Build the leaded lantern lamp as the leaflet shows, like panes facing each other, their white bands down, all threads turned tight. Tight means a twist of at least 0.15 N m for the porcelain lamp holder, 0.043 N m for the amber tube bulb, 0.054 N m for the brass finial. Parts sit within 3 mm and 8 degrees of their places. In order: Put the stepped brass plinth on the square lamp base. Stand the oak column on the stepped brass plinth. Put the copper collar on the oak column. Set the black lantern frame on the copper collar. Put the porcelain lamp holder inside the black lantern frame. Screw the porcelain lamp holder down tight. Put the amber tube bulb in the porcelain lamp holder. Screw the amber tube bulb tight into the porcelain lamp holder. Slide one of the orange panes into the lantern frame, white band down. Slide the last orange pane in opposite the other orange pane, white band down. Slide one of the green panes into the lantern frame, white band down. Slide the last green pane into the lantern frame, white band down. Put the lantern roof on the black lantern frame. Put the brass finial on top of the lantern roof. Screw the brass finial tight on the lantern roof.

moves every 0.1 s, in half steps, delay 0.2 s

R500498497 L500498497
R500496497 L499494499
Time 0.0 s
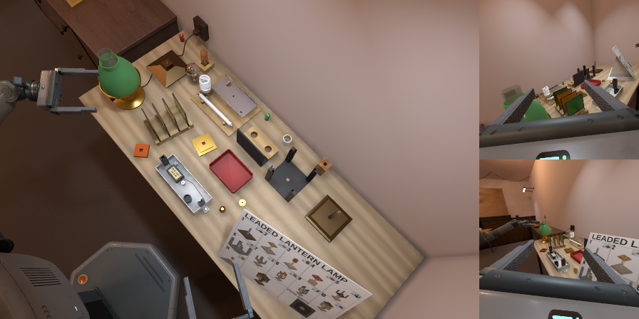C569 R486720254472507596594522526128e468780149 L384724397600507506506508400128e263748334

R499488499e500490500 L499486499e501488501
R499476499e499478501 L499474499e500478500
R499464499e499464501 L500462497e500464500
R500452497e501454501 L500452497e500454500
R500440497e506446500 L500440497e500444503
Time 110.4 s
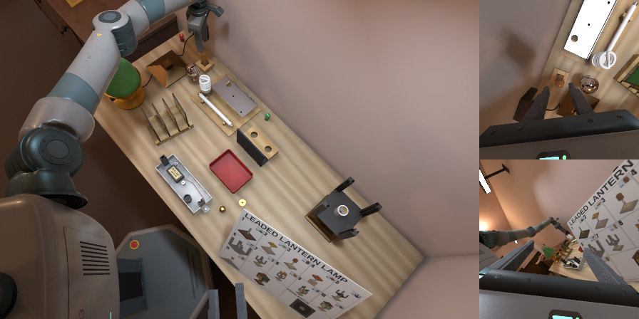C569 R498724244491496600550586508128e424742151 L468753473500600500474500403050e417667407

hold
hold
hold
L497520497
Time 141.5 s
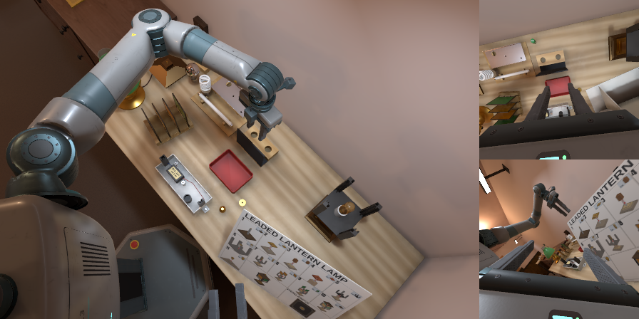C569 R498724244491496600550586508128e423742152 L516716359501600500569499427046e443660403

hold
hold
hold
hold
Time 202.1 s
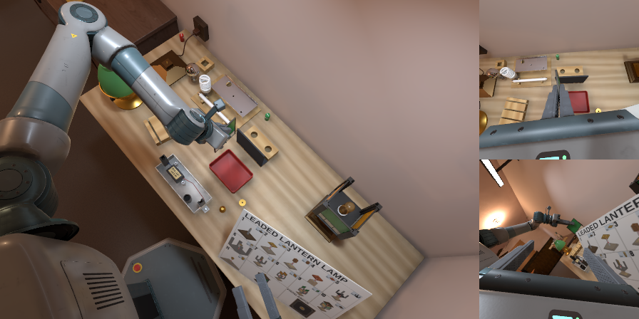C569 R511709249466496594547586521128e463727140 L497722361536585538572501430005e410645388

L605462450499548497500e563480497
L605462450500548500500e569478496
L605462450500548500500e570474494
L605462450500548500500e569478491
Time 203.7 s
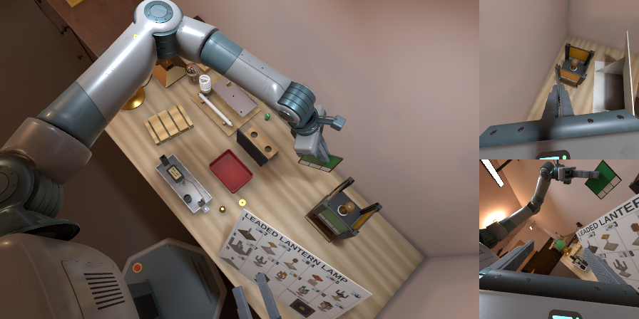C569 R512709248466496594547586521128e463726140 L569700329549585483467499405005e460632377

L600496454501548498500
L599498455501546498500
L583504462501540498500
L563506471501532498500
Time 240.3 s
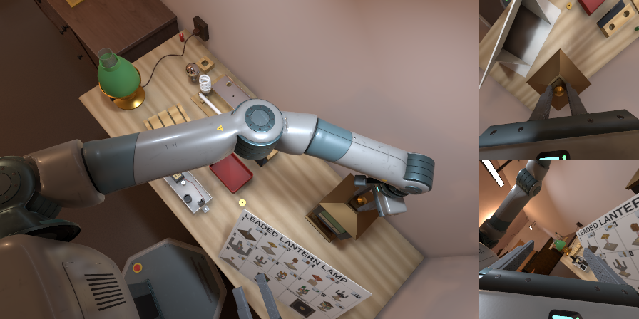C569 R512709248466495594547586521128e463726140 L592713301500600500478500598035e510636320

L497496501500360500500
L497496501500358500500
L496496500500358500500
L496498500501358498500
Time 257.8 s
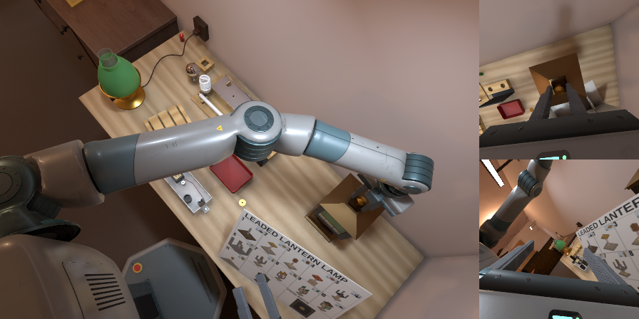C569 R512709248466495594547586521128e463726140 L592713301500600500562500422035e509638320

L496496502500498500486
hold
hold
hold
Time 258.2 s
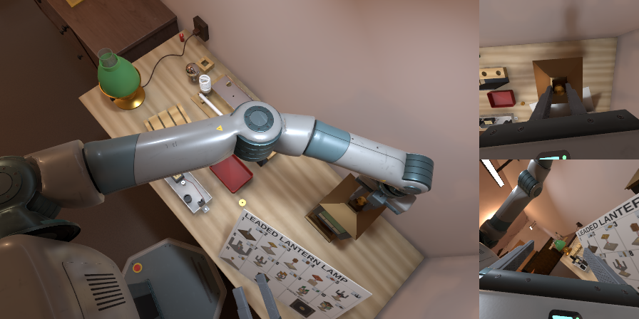C569 R512709248466495594547586521128e463726140 L592713301500600500573500431024e509638320

L496496500501524498496
L496496500501566498500
L496496500500604500500
L497496501500624500500
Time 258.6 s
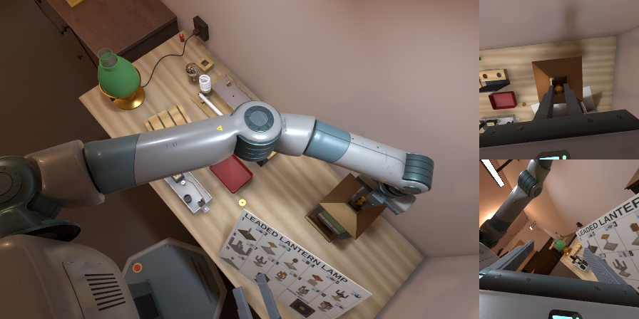C569 R512709248466495594547586521128e463726140 L592713301500600500568500426024e509638320

L497496501500630500500
L496496500500632500500
L496496500500634500500
L496496500500634500500
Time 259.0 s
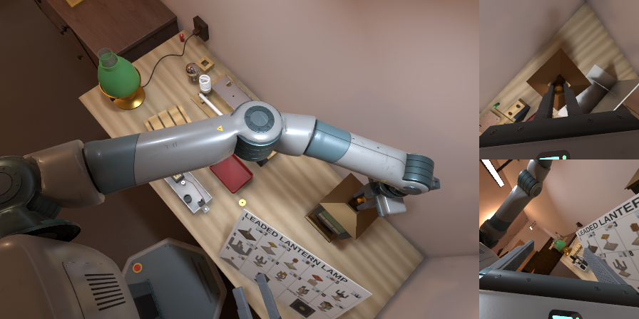C569 R512709248466495594547586521128e463726140 L592713301500600500504500400024e509638320

L494496501500634500500
L494496501500634500500
L494496501500634500500
L497496501500634500500
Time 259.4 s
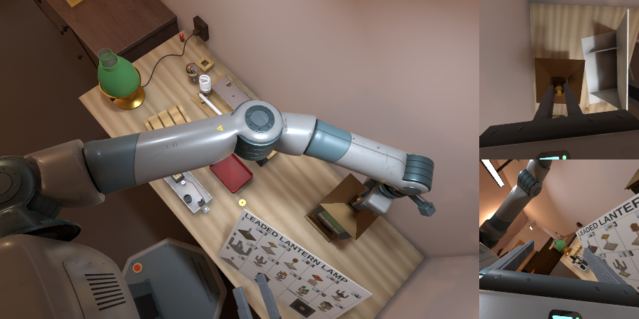C569 R512709248466495594547586521128e463726140 L592713301500600500432500427024e509637320

L497496501500634500500
L496496500500634500500
L494496501500634500500
L494496501500634500500
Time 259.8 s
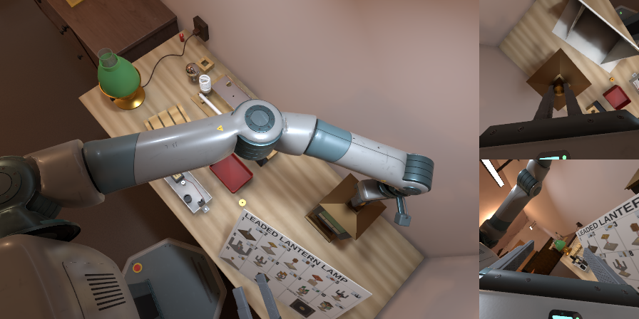C569 R512709248466495594547586521128e463726140 L593713301500600500400500496024e509637320

L494496501500624500500
L494496501500604500500
L494498501500580500500
L494498501500558500500
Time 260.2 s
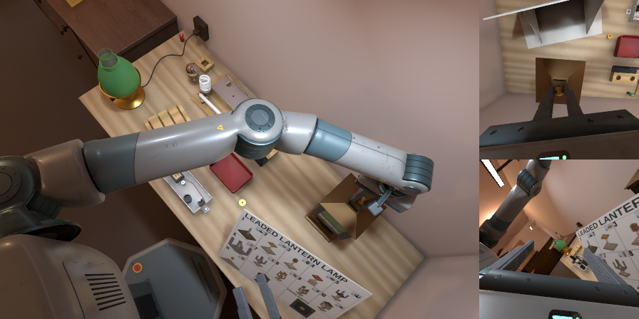C569 R512709248466495594547586521128e463726140 L593713301500600500424500565025e509637321

L496498500500540500500
L496498500500530500500
L497498501500520500500
hold
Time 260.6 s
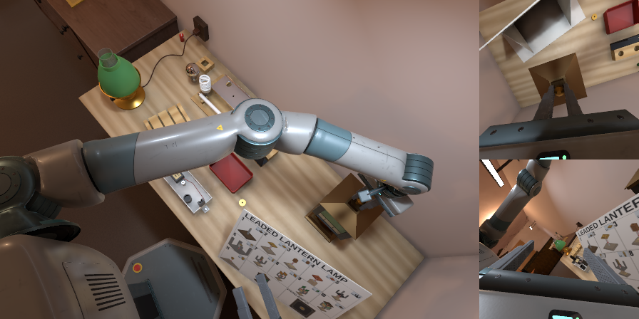C569 R512709248466495594547586521128e463726140 L592713301500600500449500586024e509636321

hold
hold
hold
L494498501500500500515
hold
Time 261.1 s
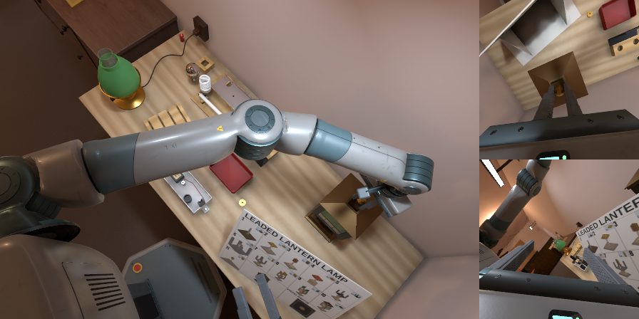C569 R512709248466495594547586521128e463726140 L592713301500600500455500589024e510636320

hold
hold
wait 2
L497474501
L494450501
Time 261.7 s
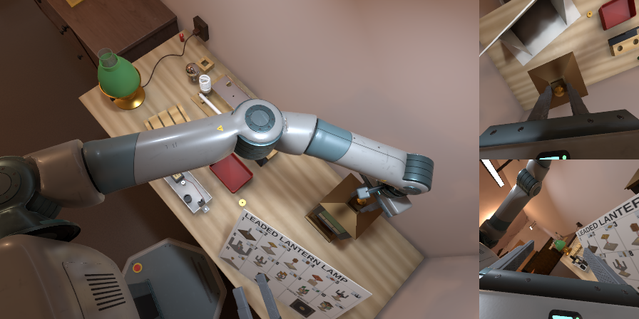C569 R512709248466495594547586521128e463726140 L592713301500600500455500589039e510636320

L482432498
L462432497
L433434494
L410440493
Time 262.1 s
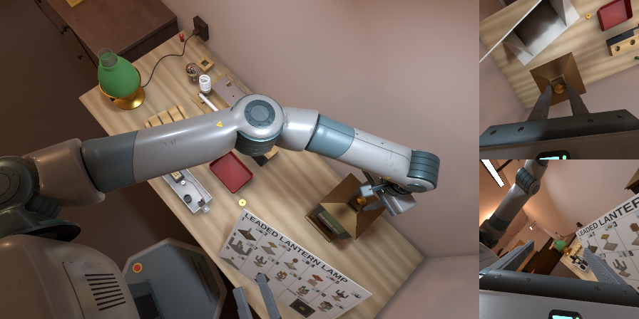C569 R512709248466495594547586521128e463726140 L592707301500600500455500589039e509633322

L392446492
L388454491
L400464490
L423472492
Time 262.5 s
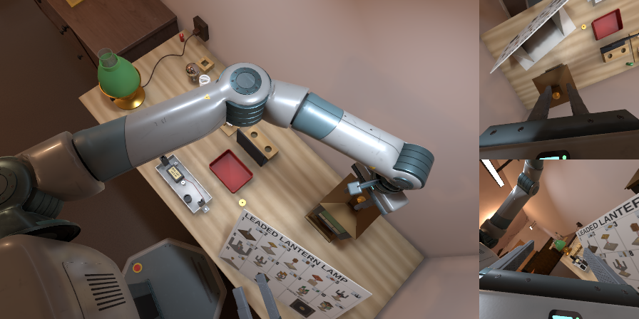C569 R512709248466495594547586521128e463726140 L579697300500600500455500589039e502627337

L452484494
L476492497
hold
hold
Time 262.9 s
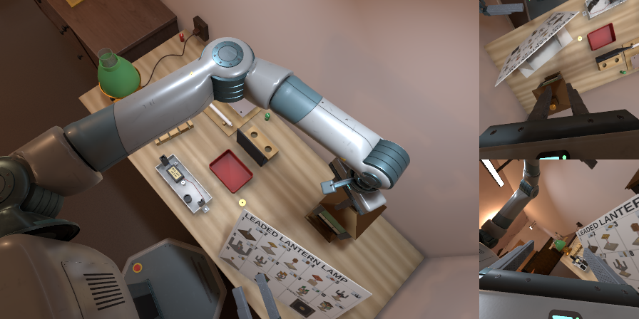C569 R511709248466495594547586521128e463726140 L566692299501600500455500589039e496624347

hold
hold
hold
hold
L498498499
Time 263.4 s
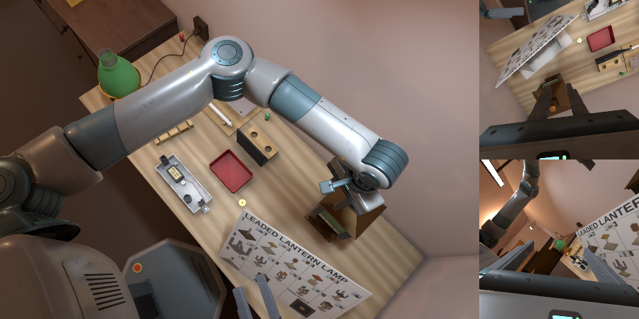C569 R512709248466495594547586521128e463726140 L565692298500600500455500589039e495624347

hold
L498498499
hold
hold
hold
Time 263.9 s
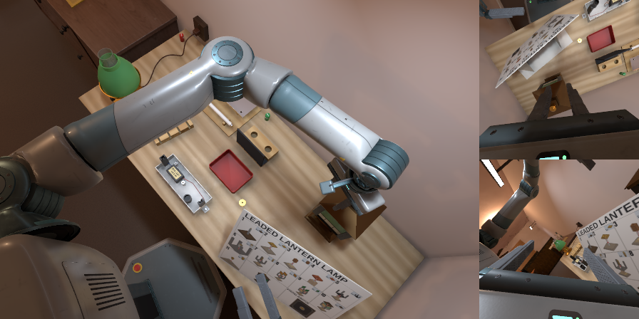C569 R512709248466495594547586521128e463726140 L565692298500600500455500589039e495624347

hold
hold
hold
hold
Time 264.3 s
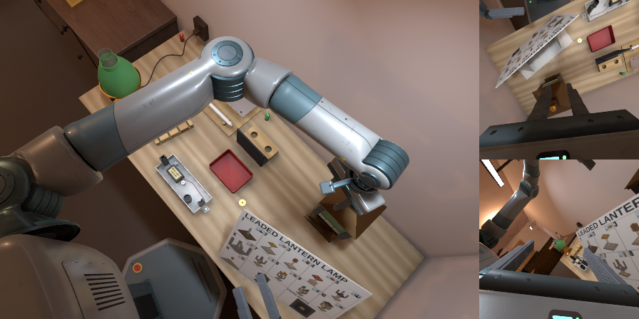C569 R512709248466495594547586521128e463726140 L565692298500600500455500589039e495624347

L497498501
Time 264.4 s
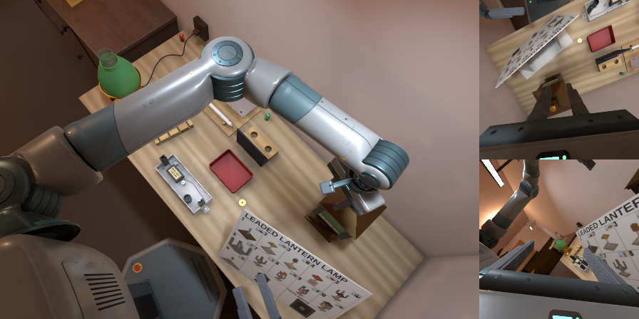C569 R512709248466495594547586521128e463726140 L565692298500600500455500589039e495624347

done
